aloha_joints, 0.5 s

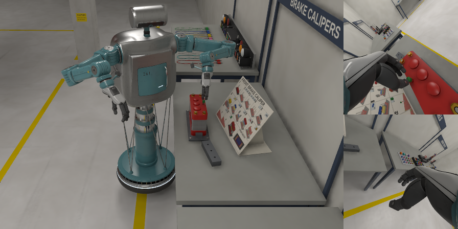R joints 94 62 -61 86 78 -79 11, 578 -392 319, 0 0 -100, 98 17 0, 59, tips 15 10 125, 24 84 125, 6 84 125. L joints 87 59 -76 130 64 -68 43, 449 170 204, 0 0 -100, -87 50 0, 20, tips 15 -29 125, 24 -64 126, 7 -64 125. Torso joints 297. Base. Camera 1726 -807 1074, -73 43 -53, 51 86 1
[1.513, 1.036, -1.335, 2.270, 1.109, -1.195, 0.758, 0.21, 0.015, -0.029, 0.125, 0.024, -0.064, 0.126, 0.007, -0.064, 0.125, 1.632, 1.083, -1.063, 1.496, 1.370, -1.374, 0.198, 0.62, 0.015, 0.010, 0.125, 0.024, 0.084, 0.125, 0.006, 0.084, 0.125, 0.297, 0.000, 0.000, 0.000]

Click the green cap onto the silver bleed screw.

[1.576, 1.038, -1.286, 2.257, 1.188, -1.266, 0.772, 0.53, 0.015, -0.011, 0.124, 0.024, -0.082, 0.126, 0.007, -0.082, 0.125, 1.631, 1.083, -1.064, 1.496, 1.369, -1.373, 0.198, 0.61, 0.015, 0.010, 0.125, 0.024, 0.084, 0.125, 0.007, 0.084, 0.125, 0.297, 0.000, 0.000, 0.000]
